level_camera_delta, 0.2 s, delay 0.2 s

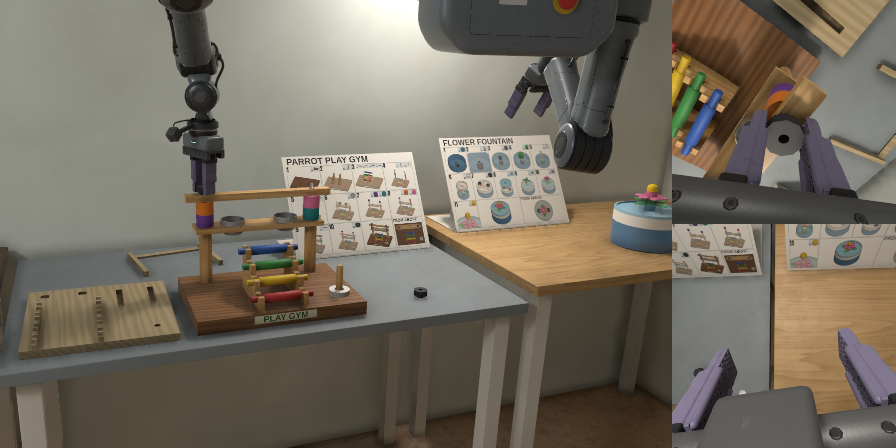R 490 181 1729, -26 87 43, 86 0 52, 94. L -291 353 1497, -1 100 -1, -71 0 71, 31. Base. Camera 615, 1 28 96, 100 -3 0

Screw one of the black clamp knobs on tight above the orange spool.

R500500500 L501500500500599499470
